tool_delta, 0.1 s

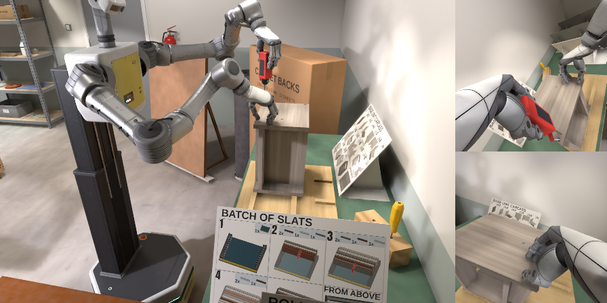R 119 433 1130, 11 93 34, 97 -3 -24, 24, tips 15 31 134, 24 70 136, 7 71 135, -12 72 131. L 154 284 1323, 2 100 -2, -68 3 73, 35, tips 12 -13 136, 26 -63 136, 8 -65 138, -11 -52 131. Base. Camera 1509, -1 45 89, 100 3 0

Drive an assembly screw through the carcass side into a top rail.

R495500514503502501501t500500500i500500500m500500500r497510504 L499498504500500500485t502453489i494529486m498519491r500501499 B500500500
